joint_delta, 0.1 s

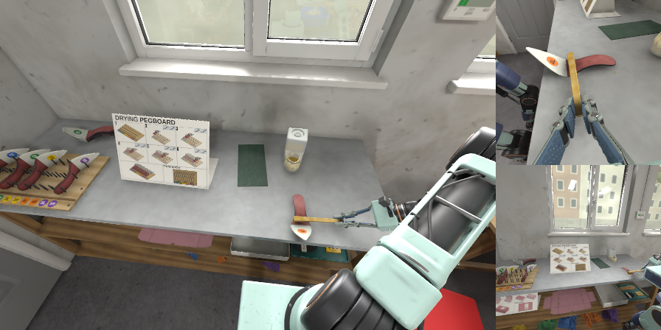R joints 45 68 -7 89 43 74 1, 383 -173 35, 7 80 -60, 98 4 18, 13. Torso joints 409. Base. Head 6 49. Camera -2 143 762, 66 7 -75, 10 -99 0

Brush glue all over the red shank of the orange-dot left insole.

R491491508530508478494496 B500500500 E499500
